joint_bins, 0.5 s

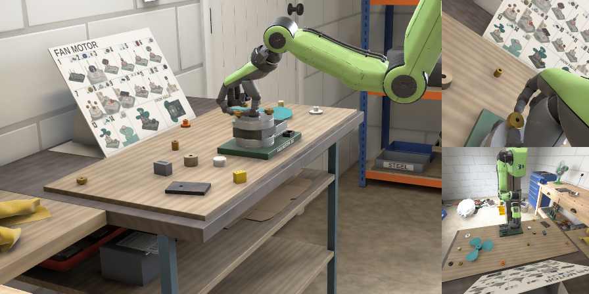R joints 15 12 100 -80 20, 558 -256 99, 0 0 -100, 95 -33 0, 12, tips 17 28 107, 20 67 109, 6 44 70, -10 42 62. Torso joints 790. Base. Camera 186 1241 491, 26 -92 -29, -96 -26 -4

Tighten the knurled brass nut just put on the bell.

128 128 128 128 128 0 125 135 127 130 120 126 128 128 128 128 128 128 128 128 128 128
